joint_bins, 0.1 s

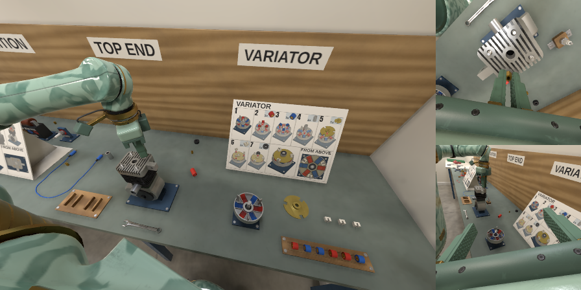R joints 10 38 29 131 -89 97 -87, 353 -235 352, 25 96 -12, 91 -19 36, 110. L joints 99 88 -83 133 134 -117 48, 333 371 228, 1 0 -100, 59 80 1, 9. Torso joints 322. Base. Camera 145 35 562, 65 30 -70, 43 -90 0

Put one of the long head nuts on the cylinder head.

128 128 128 128 128 128 128 255 125 126 131 127 130 126 87 0 128 128 128 128
